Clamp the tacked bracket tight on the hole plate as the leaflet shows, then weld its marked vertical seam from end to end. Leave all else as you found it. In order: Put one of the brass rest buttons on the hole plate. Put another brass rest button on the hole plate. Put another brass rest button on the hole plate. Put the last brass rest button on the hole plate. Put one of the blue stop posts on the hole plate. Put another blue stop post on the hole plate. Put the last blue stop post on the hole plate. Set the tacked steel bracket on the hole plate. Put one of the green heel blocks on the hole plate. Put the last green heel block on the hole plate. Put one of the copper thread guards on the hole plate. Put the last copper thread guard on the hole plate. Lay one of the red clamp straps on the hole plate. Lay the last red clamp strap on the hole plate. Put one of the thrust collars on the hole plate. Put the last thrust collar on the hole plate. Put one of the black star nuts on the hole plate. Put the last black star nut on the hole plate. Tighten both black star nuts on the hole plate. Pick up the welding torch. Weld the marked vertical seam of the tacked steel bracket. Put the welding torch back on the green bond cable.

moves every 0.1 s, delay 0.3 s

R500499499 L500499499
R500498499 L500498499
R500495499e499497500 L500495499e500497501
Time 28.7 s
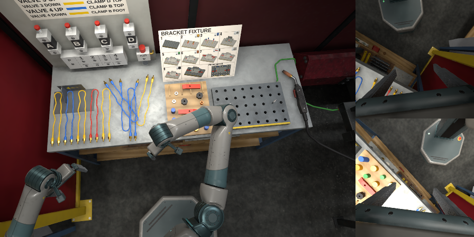C573 R488773296500600500429500429128e556744326 L385771259500600500429500429128e358739186

R500491498e499493500 L500491498e500493501
R500485498e499487500 L500486498e500488500
R500481498e498483500 L500481498e500483501
R500476499e498478501 L500476499e500478501
R500471499e498474501 L500471499e500473501
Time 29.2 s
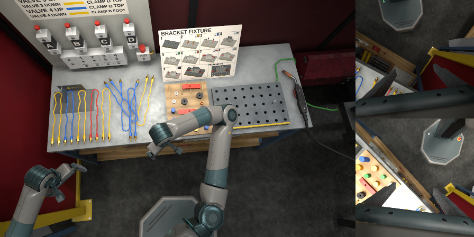C573 R488771296500600500429500429128e556743326 L385770259500600500429500429128e359738186

R500467499e498470500 L500467499e501470501
R500465498e497470500 L500465498e501470502
R500466498e497470500 L500466498e501470502
R500468498e498471500 L501468498e500471501
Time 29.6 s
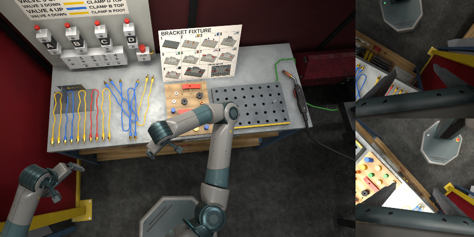C573 R488764297500600500429500429128e556737326 L385762259500600500429500429128e359731186

R500468499e498471500 L500469499e500471501
R500468499e498471500 L500469499e500471501
R500468499e498471500 L500469499e500471501
R500470498e499471500 L500470498e500472501
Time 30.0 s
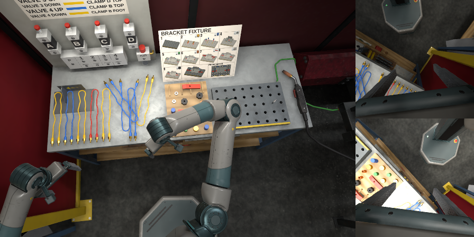C573 R488753296500600500429500429128e556727326 L385752258500600500429500429128e359721186

R500470498e499472500 L500470498e500472501
R500471498e499472500 L500471498e500473501
R500471498e499473500 L500472499e500473501
R500472498e499474500 L500472499e500473501
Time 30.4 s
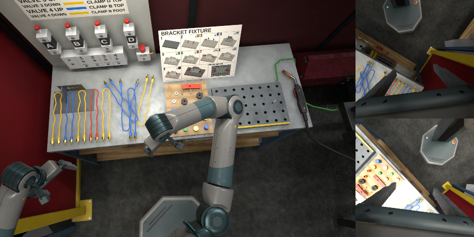C573 R488744296500600500429500429128e556717326 L385743259500600500429500429128e359712186

R500472499e499474501 L500472499e500474501
R500470499e498473501 L501470498e500472501
R500468499e498471500 L501469498e500471501
R500469498e498471500 L500470498e500471501
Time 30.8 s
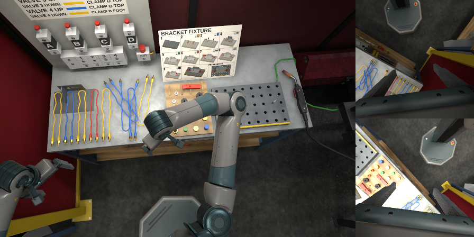C573 R488735296500600500429500429128e556708326 L385734259500600500429500429128e359703186

R500470498e499472500 L500471498e500472501
R500470498e498472500 L500470498e500473501
R500471498e499473500 L500471499e500473501
R501470498e498473500 L500470499e501473501
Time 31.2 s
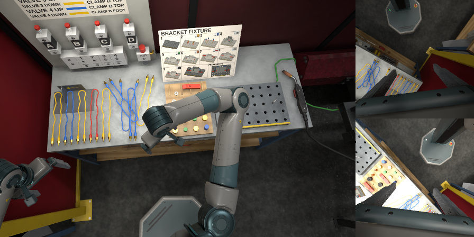C573 R488725296500600500429500429128e556697326 L385724259500600500429500429128e359691186

R501473498e499475500 L500473499e500475501
R500473498e499475501 L500473498e500475501
R500471499e498473501 L500471498e500473501
R500469499e498471501 L500469498e500471501
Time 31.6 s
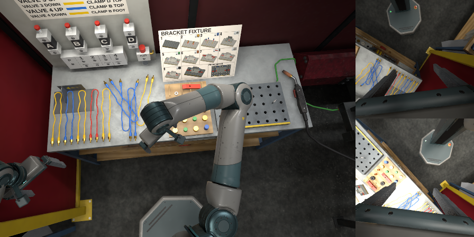C573 R488717296500600500429500429128e556690326 L385716259500600500429500429128e359685186

R500468498e498470500 L500469498e500470501
R500469498e499471500 L501470498e500471501
R500470498e498471500 L501470498e500472501
R500470498e498471500 L500470498e500472501
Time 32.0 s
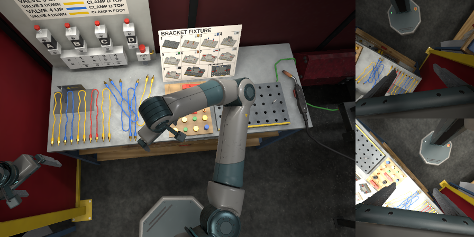C573 R488707297500600500429500429128e556679326 L385706259500600500429500429128e359674186

R500470498e498471500 L500469498e500472501
R500471498e499472500 L500471498e500473501
R500474498e499474501 L500474498e500475501
R500479498e500478501 L500479498e499479501
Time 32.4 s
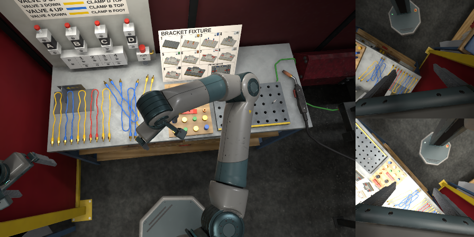C573 R488699296500600500429500429128e556672326 L385698259500600500429500429128e359667186

R500484498e500484501 L500485499e500483501
R500490499 L500490499e500489500
Le501496502
hold
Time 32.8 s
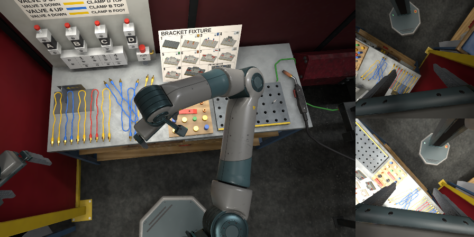C573 R488691296500600500429500429128e556664326 L385690258500600500429500429128e359658186

L500498498
hold
hold
B497497500
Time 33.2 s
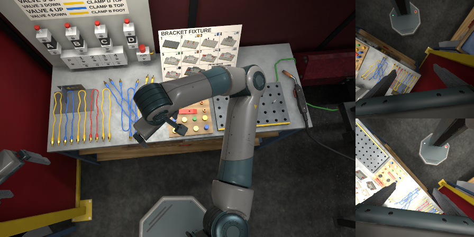C573 R488690297500600500429500429128e557661326 L385689259500600500429500429128e358656186

B489487500
R502498498 B479474500
B473466500
B471464500
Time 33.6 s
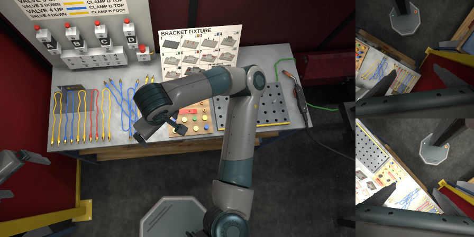C573 R488690297500600500429500429128e557661326 L385689259501600500429500429128e359656186

B475470499
B485482500
B497494497
B507501489
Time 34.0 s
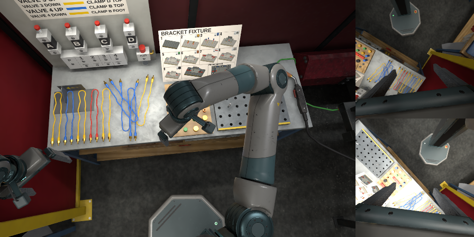C573 R508690298500600500429500429128e573661328 L405688260500600500429500429128e375656187

B513502477
B519501464
B524500452
B528499442
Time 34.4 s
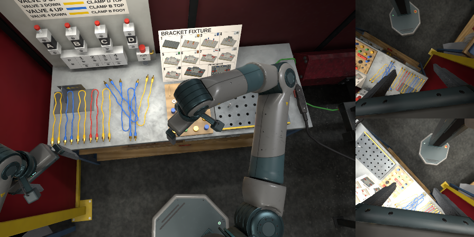C573 R510690300500600500428500431128e579661329 L406689264501600500428501431128e380656190

B532498434
B536499428
B538500423
B539499421
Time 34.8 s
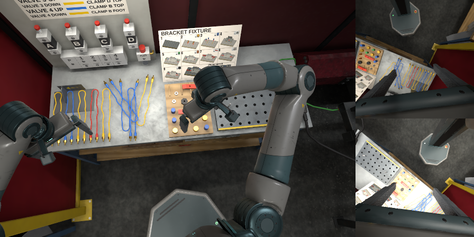C573 R525690309500600500418500442128e594661327 L417688289500600500418500442128e378656217

B539499421
B538499423
B536499427
B533499434
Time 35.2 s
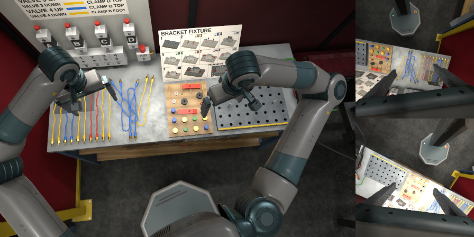C573 R544690319500600500407500462128e617661321 L435689324500600500408500462128e382656261

B528500442
B523500452
B518500463
B512500476
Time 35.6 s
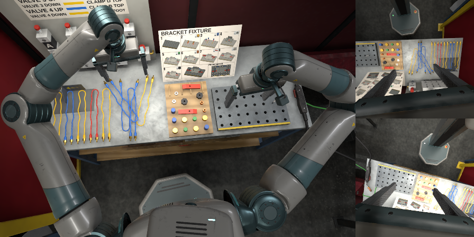C573 R566690324500600500402500482128e637661310 L460689351500600500402500482128e394656302

B506500489
hold
hold
hold
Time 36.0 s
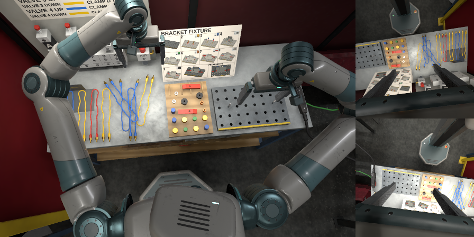C573 R576690324500600500400500492128e647661302 L473689361500600500400500491128e405656322

hold
hold
R493511502500500500494e499498501 L487505499500491500496e488494493
R486523504500500500485e498495501 L473511498500482500489e474487485
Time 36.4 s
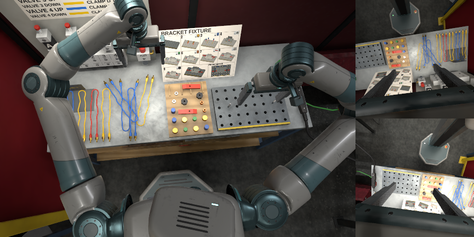C573 R575690324500600500400500492128e647661302 L472688361500600500400500491128e405656322

R477538508e496494504 L455519498500470500500e457480473
R470549511501500500490e491501511 L443525498500461499493e450479467
R467557514e486512519 L436528499500455499500e449489466
R466561515501499500490e482521524 L433530499500452500493e451501468
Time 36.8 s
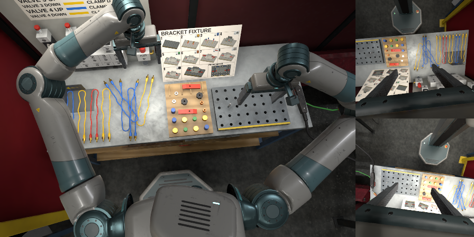C573 R574694325500600500400500492113e647660302 L468691361500600500402500481117e402654321

R466562515 L433531499500452500500
R465563515500499501490 L434531499500452500493
R465562514 L434531498500452500500
R465563514501500501491 L433531498501452500493
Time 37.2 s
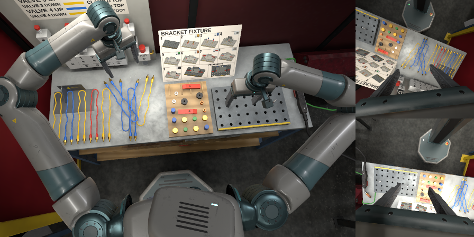C573 R564712330501600500400501491093e644662307 L449700362500600500422500438103e386650311

R467563514e474534525 L433531498501452500500
R469565513501500500490e473535522 L433531498500452500494e468517470
R472566512e474536519 L434531499501454499500
R476567510501500501491 L434530500502456498493
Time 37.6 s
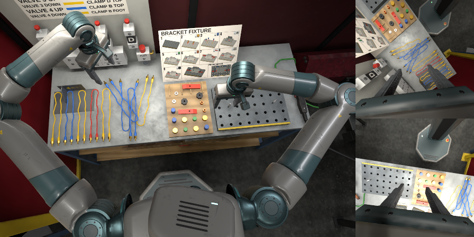C573 R553731335500600499400500491074e636672315 L428710362501600500464500407089e372655301

R481568508 L434531500504459497500
R485568506501500501493 L435531500505461496493
R489563504 L435530500506462496500
R493557503501499500496 L435531500507463495493
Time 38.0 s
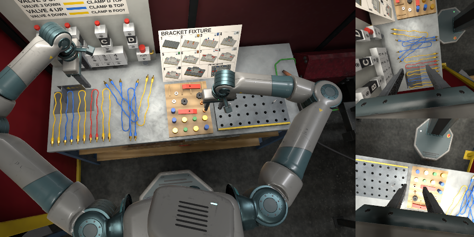C573 R544752339501600499400500491055e628683322 L407720362502600501513501401076e362661291

R496548501 L435530501507463495500
R498539500 L435531501507463495493e482514467
R500529499 L435531502507463496500e485515471
R500520500 L436534501507463496493e488514476
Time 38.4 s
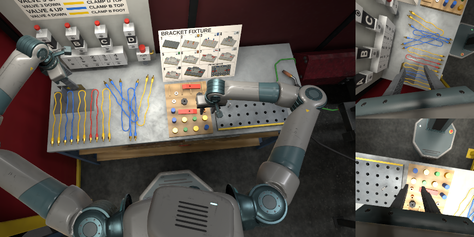C573 R540774341500600500400500490044e623697323 L384731363505599510557505418062e351669276

R501511500 L440539501507463496500
L446545501507463495494
L454551501507463495500
L462556501507464496495
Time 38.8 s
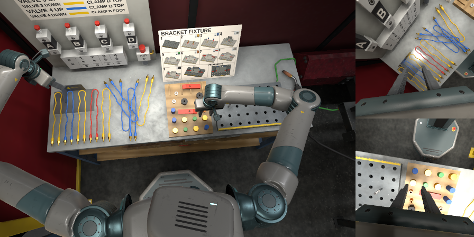C573 R540781341500600500401501490044e622701323 L366740364505598518582506443048e347672269

L473556501506467496500
R501499499 L482552501506471497497
L491545500505476497500
L495537500504481498500
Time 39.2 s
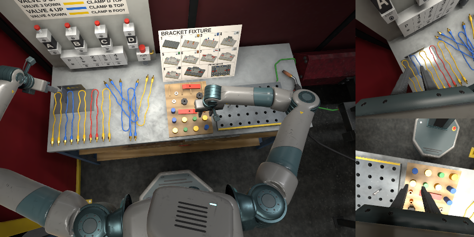C573 R540782341500600500401500490044e622702323 L350759365501596526599503484037e345680263

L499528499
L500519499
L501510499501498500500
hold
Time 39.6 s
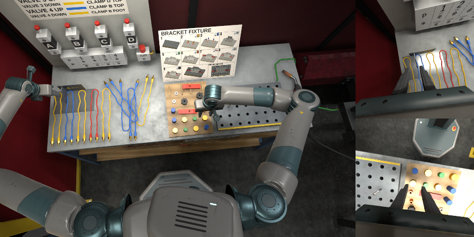C573 R540782341500600500401500490044e622702323 L347771365498595530600500506034e345684262

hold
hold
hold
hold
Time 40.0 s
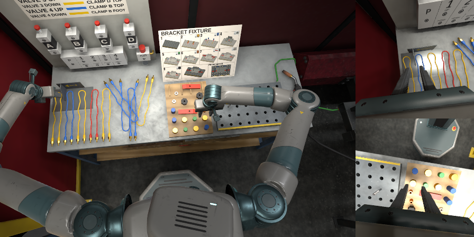C573 R540782341500600500401500490044e622702323 L347775365497595531600500509034e345686263

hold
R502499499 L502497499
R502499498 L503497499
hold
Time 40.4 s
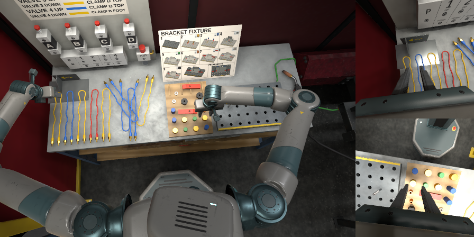C573 R540782341500600500401500490044e622702323 L347775365497595531600500509034e345686262

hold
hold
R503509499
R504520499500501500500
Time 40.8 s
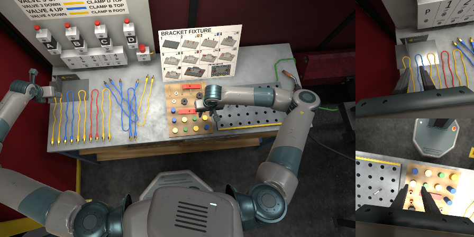C573 R540782341500600500401500490044e622702322 L348775365497595531600500509034e345686262

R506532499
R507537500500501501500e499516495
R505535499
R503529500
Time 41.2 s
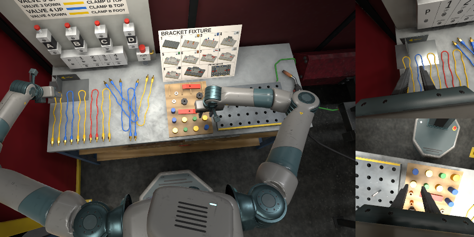C573 R541786341500600500400500490044e622703322 L348775365497595531600500509034e345686262

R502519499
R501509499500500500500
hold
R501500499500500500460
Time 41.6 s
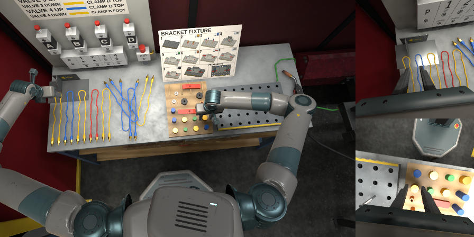C573 R542796341500600500400500491044e622708320 L348775365497595531600500509034e345686262

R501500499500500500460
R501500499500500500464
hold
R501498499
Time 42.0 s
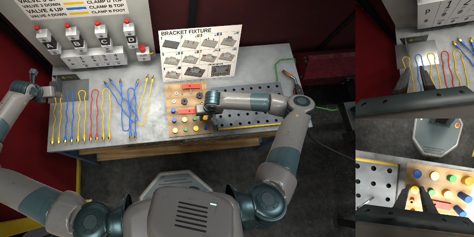C573 R542798341500600500400500491029e622709320 L348775365497595531600500509034e345686262

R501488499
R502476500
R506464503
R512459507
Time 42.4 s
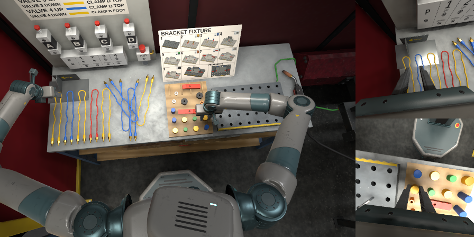C573 R542798341500600500400500491029e622709320 L348775365497595531600500509034e345686262

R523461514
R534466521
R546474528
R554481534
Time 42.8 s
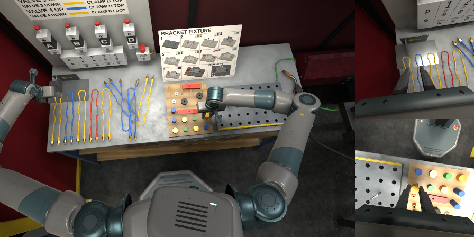C573 R544788342500600500400500491029e624704320 L348775365497595531600500509034e345686262

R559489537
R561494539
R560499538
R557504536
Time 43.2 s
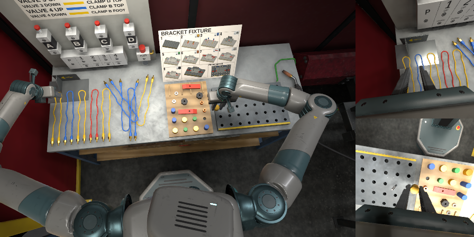C573 R560780352500600499400500491029e635696314 L348775365497595531600500509034e345686262

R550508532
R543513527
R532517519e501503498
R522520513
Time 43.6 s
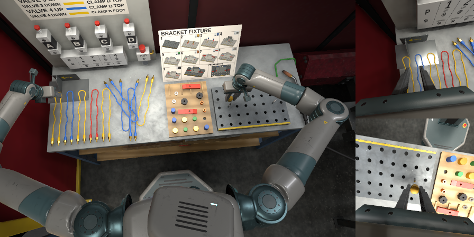C573 R576780363500600499400499491029e640695310 L348775365497595531600500509034e345686262

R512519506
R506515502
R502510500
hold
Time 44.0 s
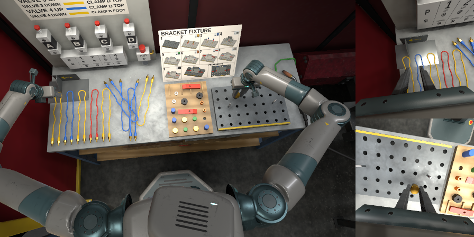C573 R586786369500600499400500491029e641695308 L348775365497595531600500509034e345686262

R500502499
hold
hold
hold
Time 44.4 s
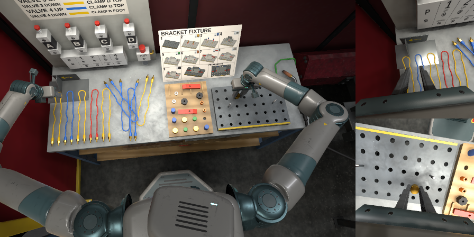C573 R587789370500600499400500491029e641697308 L348775365497595531600500509034e345686262

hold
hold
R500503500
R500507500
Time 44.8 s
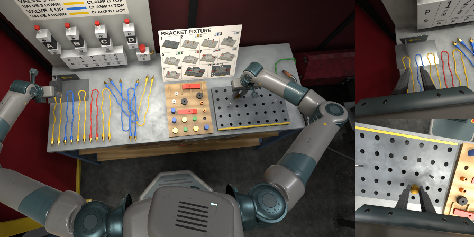C573 R587789370500600500400500491029e641697308 L348775365497595531600500509034e345686262

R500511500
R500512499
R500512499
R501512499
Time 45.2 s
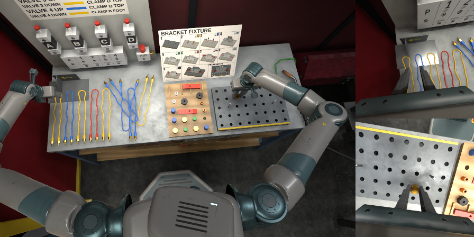C573 R587791370500600499400500491029e640698309 L348775365497595531600500509034e345686262

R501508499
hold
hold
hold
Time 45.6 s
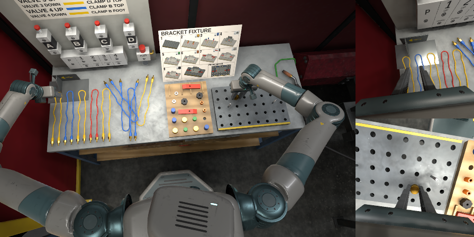C573 R586795370500600499400500491029e639699309 L348775365497595531600500509034e345686262

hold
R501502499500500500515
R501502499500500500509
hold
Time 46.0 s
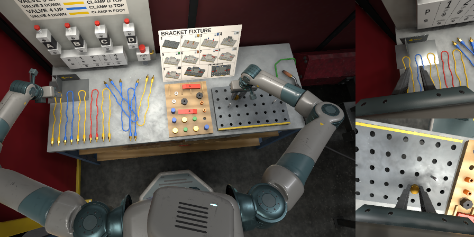C573 R586795370500600500400500491029e639700309 L348775365497595531600500509034e345686263

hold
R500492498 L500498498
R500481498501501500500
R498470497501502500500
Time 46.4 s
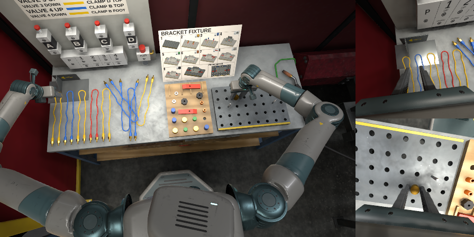C573 R587796370500600499400500491038e639700309 L348775365497595531600500509034e345686263

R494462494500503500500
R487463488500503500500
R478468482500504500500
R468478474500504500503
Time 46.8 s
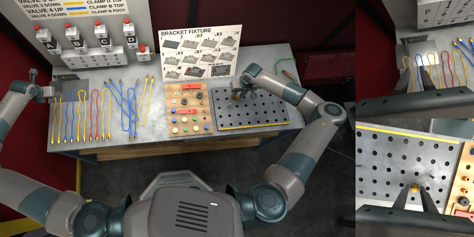C573 R586790369500600500400500492038e640698308 L348775365497595531600500509034e345686262

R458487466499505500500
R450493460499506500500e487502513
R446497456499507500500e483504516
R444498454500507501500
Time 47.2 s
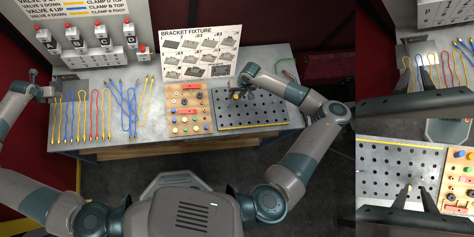C573 R577780363500600501400500497041e641695309 L348775365497595531600500509034e345686262

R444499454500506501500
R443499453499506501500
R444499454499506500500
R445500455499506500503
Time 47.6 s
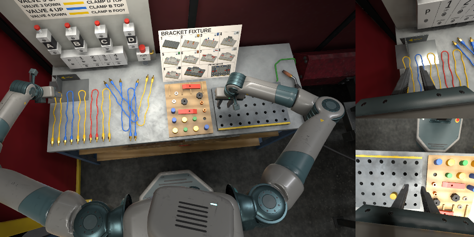C573 R562780351500600500400500504041e637695312 L348775365497595531600500509034e345686262

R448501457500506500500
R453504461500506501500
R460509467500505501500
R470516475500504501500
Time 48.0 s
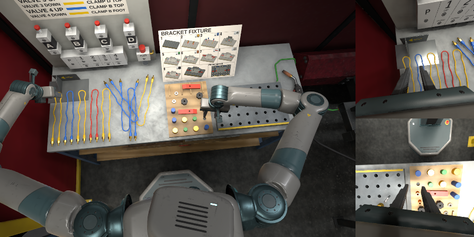C573 R544780337500600500401500510044e628700319 L348775365497595531600500509034e345686262

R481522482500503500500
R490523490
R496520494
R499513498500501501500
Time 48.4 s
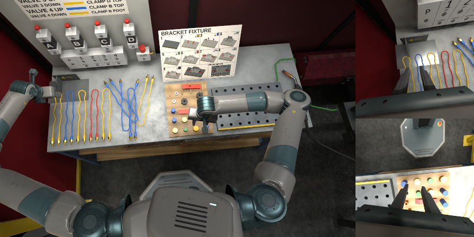C573 R531783327500600500401500516044e617706325 L348775365497595531600500509034e345686262

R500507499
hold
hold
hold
